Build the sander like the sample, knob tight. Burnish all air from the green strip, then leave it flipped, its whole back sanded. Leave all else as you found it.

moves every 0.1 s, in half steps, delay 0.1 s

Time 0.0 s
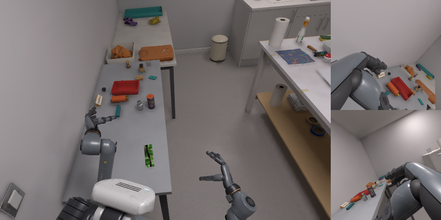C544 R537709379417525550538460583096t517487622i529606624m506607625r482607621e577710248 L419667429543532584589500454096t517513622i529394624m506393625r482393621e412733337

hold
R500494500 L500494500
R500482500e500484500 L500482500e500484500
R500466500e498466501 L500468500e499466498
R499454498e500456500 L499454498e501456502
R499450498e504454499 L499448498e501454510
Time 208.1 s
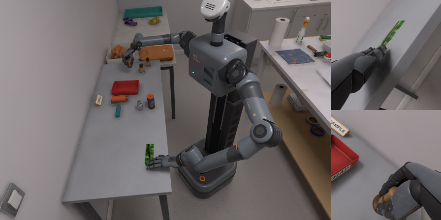C544 R416715623498600495400498492015t517528623i524558625m506562625r486543556e530664616 L490751400480598490595517474028t559397574i533357596m506347601r478356597e589654379

R473536596500524500500
R474550590500522500500
R478560580502522499500 Li499508509
R478564568504518499500
R484560550502514501500
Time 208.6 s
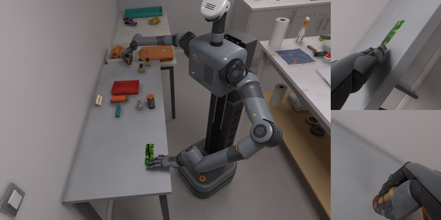C544 R410725649498600495401498514015t517528623i524557624m506562625r486543556e516667613 L490751400480598490595517474028t559397574i533357596m506347601r478356597e589654379

R490546525502508501500
R495532505
R496514499t501521493i500494498m500485493
Rt501517495i500496499m500487495
Rt501520494i500495499m500486494
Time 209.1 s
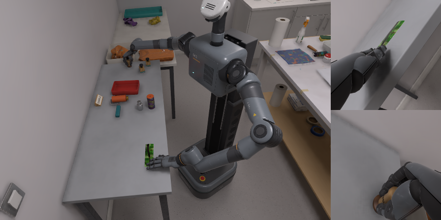C544 R408735657496600496402497521015t517528623i524557624m506561624r486543556e508671609 L490750400480598490595517474028t559397574i533357596m506347601r478356597e589654379

Rt501522493i500494498m500485493
R498502499t501523492i500493497
Lm500506507
hold
hold
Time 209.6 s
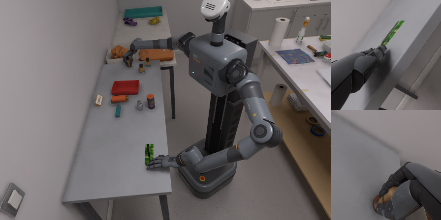C544 R407735657497600497402497521015t517528623i524557624m506561625r486543556e508671610 L490750400480598490595517474028t559397574i533357596m506347601r478356597e589654379

hold
R498500499
Lm500506506
Li499509508
hold
Rt500514496i500496499m500490496
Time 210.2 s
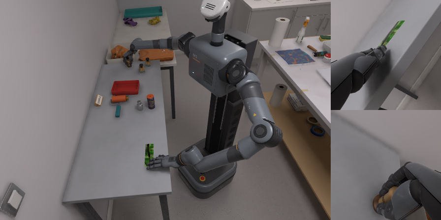C544 R407735657497600497402498521015t517528623i524557624m506562625r486543556e508671610 L490750400480597490595517474028t559397574i533357596m506347601r478356597e589654379

Rt500502500i500499500m500498500 Li499510509
Rt500499500i500501500m500501500 Li499508508
Rt500499500i500501500m500501500
Rt500499500i500502500m500502500 Li499507508
Rt500498500i500503500m500502500
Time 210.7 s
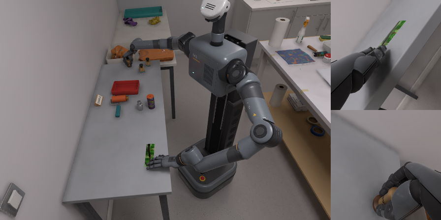C544 R407735657497600497402498521019t517526624i525559625m506564625r486543556e508671610 L490750400480598490595517474028t559397574i533357596m506347601r478356597e589654379

Rt500493500i501511500m500509499r500499503 Li499508509
Rt500489500i501515500m500513499r500498506 Li499509510m500506507
Rt500492500i501513500m500510500r500497506
Rt500497500m500505500r500498507
Ri500503500 Li499509509
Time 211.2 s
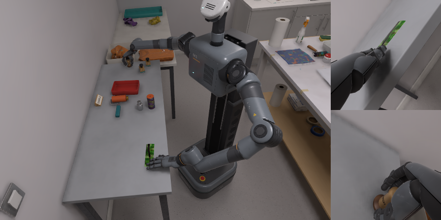C544 R407735657497600497402498520042t517516624i526574625m506576625r487541562e508671610 L490750400480598490595517474028t559397574i533357596m506347602r478356597e590654379

Rt500501500 Lm500505506
Rr500500502 Lm500505505
Li499509509m500506506
Lm500508507
Lm500506506
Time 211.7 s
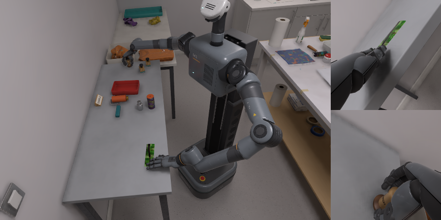C544 R407735657497600497402498521042t517517624i526576625m506576625r487540567e508671610 L490750400480598490595517474028t559397574i533357596m506347602r478356597e589654379

Li499509509
hold
hold
R497500497
R497500495
Lm500505506
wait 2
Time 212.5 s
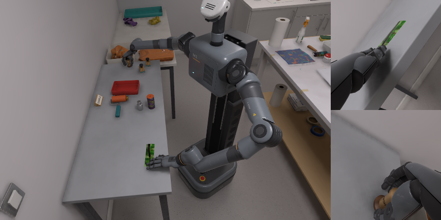C544 R407735656497600497402498521042t517517624i526576625m506576625r487540567e508671610 L490750400480598490595517474028t559397574i533357596m506347601r478356597e589654379

R498500499
Lm500505505
hold
hold
hold
L508520498
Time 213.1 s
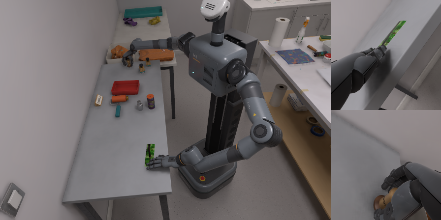C544 R407735656497600497402498521042t517517624i526576625m506576625r487540567e508671609 L490750400480598490595517474028t559397574i533357596m506347601r478356597e589654379

L508516498i499510510m500506506
L505516497497504490500
L505516495497508490500
L504516493497516490500
L504516491499522490500m500503504
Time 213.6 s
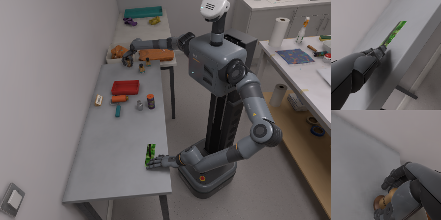C544 R407735656497600497402498521042t517517624i526576625m506576625r487540567e508671609 L489750400480598490594516471027t559397574i533359598m506349603r478356597e591655379

L504516491498530492500i499508508
L504516491498534492500m500504504
L502514491498538492500i499507507m500503503
L501514489496538493500
L499512488496538493500
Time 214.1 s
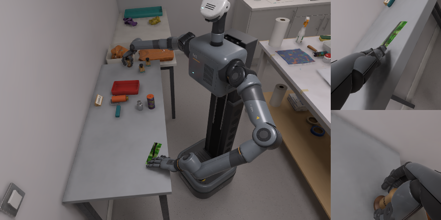C544 R407735656497600497402498520042t517517624i526576625m506576625r487540567e508671609 L489750397479598496585516449026t559397574i533359598m506349603r478356597e593663382

L499512488496538493500i499506506m500502502
L499510488494538493500
L501510487494538493500m500501502
L499510488495536495500i499505505
L499510488495536495500m500501502
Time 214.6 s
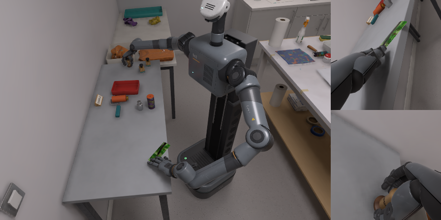C544 R407735656497600497402498521042t517517624i526576625m506576625r487540567e508671609 L488750394479598502563515424027t559397574i533358598m506348603r478356597e587666382

L499510488495534495500m500501500
L497508490495532495500m500500499
L500508492495524495500i499505505m500501500
L502508493495516497500i499504504
hold
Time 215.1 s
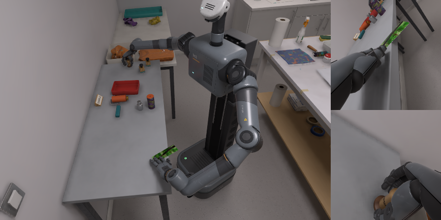C544 R407735656497600497402498521042t517517624i526576625m506576625r487540567e508671610 L486749392481598508541515410027t559397574i533359598m506348603r478356597e577667383

Lm500500499
Lm500500499
Li500503503m500500498
Li500502503m500500498
L502510499495498497500m500499497
L500510500495494497500i500502502m500499496
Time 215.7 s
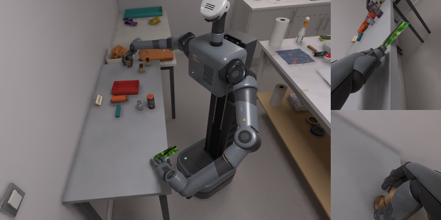C544 R407735656497600497402498521042t517517624i526576625m506576625r487540567e508671609 L486749392481598508538515409027t559397574i533359598m506348603r478356597e576667383

L500508500495492497500i500503503m500498495
L498508499495492497500m500496492
L498506499495494497500i500503503m500499497
Lm500502503
Lm500504506
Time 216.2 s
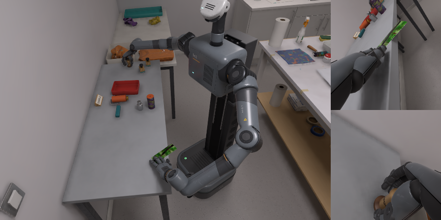C544 R407735656497600497402498520042t517517624i526576625m506576625r487540567e508671609 L486750392482598507543514411030t559397574i533357595m506345597r478356597e577667383

Lm500503505
Li499505505
Lm500501503
Li499504505m500501502
Li499505506
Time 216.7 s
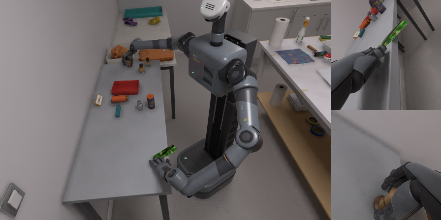C544 R407735656497600497402498521042t517517624i526576625m506576625r487540567e508671609 L486750392482598507544514411029t559397574i533357596m506346600r478356597e577667383

Lm500501500
Li499504505m500502502
R499498498t500497500i500504500m500504500 L499506498m500500501
R499488498t500491500i501509500m500509500 L499504498m500501502
R501476498t500492500 L499500498498500499500i500503503m500499498
R501456498 L499498498m500499498
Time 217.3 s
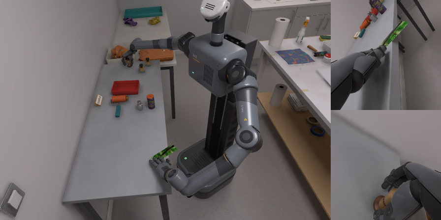C544 R407734656497600497402498521049t517514624i526579625m506580625r487540567e508670610 L486750392481598507543514411028t558397574i533357597m506347601r478356597e577667383

R502438499 L499496498
R505432497500496500500 L500492500m500499497
R510440489498488499500 L500490500m500499498
R517462479495476497500 L500486500i500500499m500498497
R525484471493468498500 L500484500i500498497
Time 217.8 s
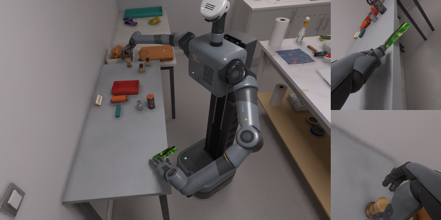C544 R408720655497600496401498517059t517509624i527584625m506585624r487540567e513665613 L486748392482598506543514411026t558397574i533360600m506349604r478356597e578666383

R531496467491464496500 L500482500i500497497m500497496
R531496467491462496500 L500480500
R528496466491460496500 L502480501502498499500i500499499
R528496466491462496500 L503482503504498499500
R528496466491462496500 L504484507506498498500
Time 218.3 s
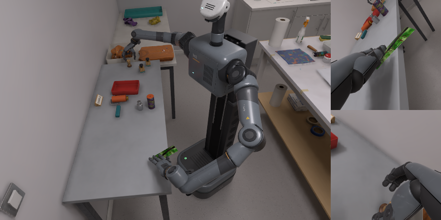C544 R416717646502599490401501483059t517509624i527584625m506585624r487540567e516664614 L486743392482598506544514411027t558397574i533358597m506350605r478356597e580663381

R529498468493462496500 L507486511508496498500
R529498468493462496500 L509492510508496498500
R527496468493462496500 L509496510508496498500
R525496469493462496500 L509496512510494497500
R524496467493462496500 L509496510510494499500
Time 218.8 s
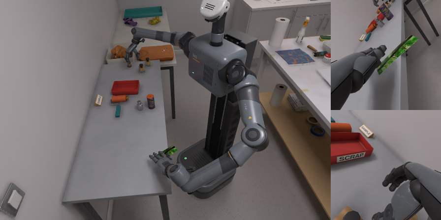C544 R424716636511598485415501447059t517509624i527584625m506585624r487540567e514664614 L488740395483598513548519414027t558397574i533358596m506350605r478356597e583662381

R523496469492462494500 L509498510508496500500
R523496471492464494500 L509498512508496498500
R522496472492464494500 L507496513508494498500
R520496472494462493500 L507496511510494499500
R516496475494462493500 L509496510510496499500
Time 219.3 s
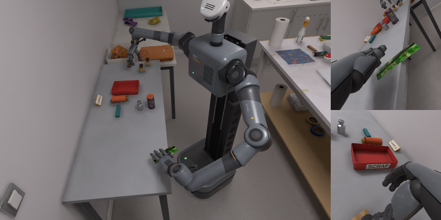C544 R431715629520597484436501423059t517509624i527584625m506585624r487540567e510664613 L490739398484597519552525418027t558397574i533358596m506350605r478356597e585662381

R514496476496462493500e470486495 L509498512510496497500
R511496479496462493500 L509496512508496498500
R510496481496462493500 L509498512508494500500
R508496481496462493500e463478491 L509498512510494499500
R506496482498462492500e463468491 L509496510510496499500
